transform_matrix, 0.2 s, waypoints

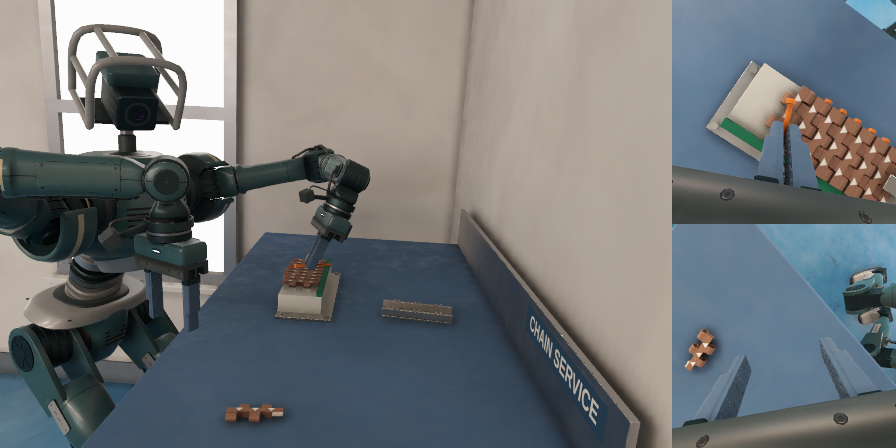R 425 -289 119, 1 1 -100, -99 15 -1, 70. L 436 122 98, -30 -28 -91, -69 73 0, 4. Base. Camera 968 -861 446, -42 88 -23, 89 45 5
right matrix: -0.150 -0.989 0.014 0.425 -0.989 0.150 0.014 -0.289 -0.016 -0.012 -1.000 0.119; gripper: 0.070
left matrix: -0.663 -0.688 -0.296 0.436 -0.630 0.726 -0.276 0.122 0.404 0.004 -0.915 0.098; gripper: 0.004
base: 0.000 0.000 0.000

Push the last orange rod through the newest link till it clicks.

right matrix: -0.150 -0.989 0.015 0.425 -0.989 0.150 0.013 -0.289 -0.015 -0.013 -1.000 0.119
left matrix: -0.787 -0.499 -0.363 0.383 -0.457 0.866 -0.201 0.106 0.415 0.008 -0.910 0.097; gripper: 0.000
